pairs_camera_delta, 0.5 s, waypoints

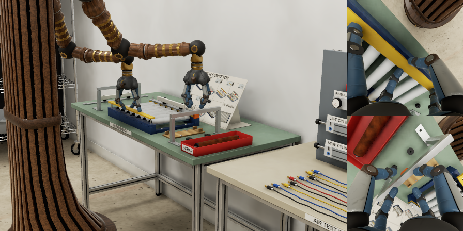R 115 -60 2642, 0 97 24, -56 -20 80, 64, tips 0 -42 179, 42 0 179, 0 42 179, -42 0 179. L -259 -50 2957, 0 97 24, -83 14 -54, 23, tips 0 23 177, 131 0 169, 0 -20 178, -130 -1 170. Base. Camera 1568, 0 -97 -24

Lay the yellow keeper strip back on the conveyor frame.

R: position x=+0 y=+0 z=+0 grip=+1 thumb thumb_x=+0 thumb_y=+0 thumb_z=+0 index index_x=+0 index_y=+0 index_z=+0 middle middle_x=+1 middle_y=+0 middle_z=+0 ring ring_x=+0 ring_y=+0 ring_z=-1 | L: position x=+1 y=+14 z=+5 rotation rx=-4.8 ry=-1.3 rz=+5.2 grip=-15 thumb thumb_x=+0 thumb_y=-30 thumb_z=-20 index index_x=-7 index_y=+0 index_z=+4 middle middle_x=+0 middle_y=+41 middle_z=-32 ring ring_x=+7 ring_y=+0 ring_z=+4 | base forward=+0 left=+0 turn_left=+0.0
